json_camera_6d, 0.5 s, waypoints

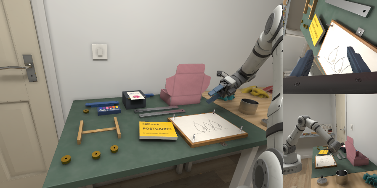R 338 18 703, -84 53 -9, 25 53 81, 65. Camera 376, 4 -93 -35
{"arm": {"position": [0.338, 0.018, 0.703], "rotation": [-0.476, -0.657, 0.584, 0.252, 0.534, 0.807], "gripper": 0.065}}

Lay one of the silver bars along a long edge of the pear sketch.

{"arm": {"position": [0.219, 0.024, 0.725], "rotation": [-0.664, -0.747, 0.026, 0.012, 0.024, 1.000], "gripper": 0.056}}
